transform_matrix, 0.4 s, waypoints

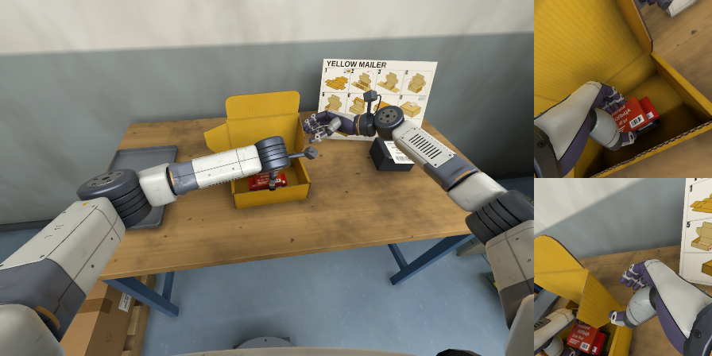R 685 -157 161, -12 86 -50, 99 14 0, 56, tips 15 11 125, 21 82 125, 4 82 125, -13 83 121, -28 86 109. L 590 -26 58, 0 0 -100, -99 -14 0, 49, tips 15 -15 124, 21 -79 125, 4 -79 125, -13 -79 121, -27 -75 109. Base. Head -2 49. Camera 127 -2 581, 66 -2 -75, -3 -100 0
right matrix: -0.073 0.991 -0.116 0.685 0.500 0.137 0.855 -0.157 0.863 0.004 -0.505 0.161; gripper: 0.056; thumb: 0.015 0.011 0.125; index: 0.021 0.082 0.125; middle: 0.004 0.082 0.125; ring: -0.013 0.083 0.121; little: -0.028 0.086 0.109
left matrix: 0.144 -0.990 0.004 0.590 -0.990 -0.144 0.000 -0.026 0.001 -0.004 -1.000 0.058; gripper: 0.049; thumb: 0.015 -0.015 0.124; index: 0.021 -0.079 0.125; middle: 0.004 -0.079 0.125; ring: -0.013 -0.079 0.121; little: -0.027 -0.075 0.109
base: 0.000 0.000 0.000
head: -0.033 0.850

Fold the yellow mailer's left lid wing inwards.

right matrix: -0.138 0.990 -0.006 0.671 0.591 0.088 0.802 -0.199 0.795 0.107 -0.598 0.159; gripper: 0.096; thumb: 0.015 -0.012 0.123; index: 0.021 0.105 0.125; middle: 0.004 0.107 0.125; ring: -0.013 0.107 0.121; little: -0.028 0.105 0.102
left matrix: 0.143 -0.990 -0.003 0.589 -0.990 -0.143 0.001 -0.026 -0.001 0.003 -1.000 0.059; gripper: 0.058; thumb: 0.015 -0.009 0.124; index: 0.021 -0.085 0.125; middle: 0.004 -0.085 0.125; ring: -0.013 -0.084 0.122; little: -0.027 -0.081 0.109
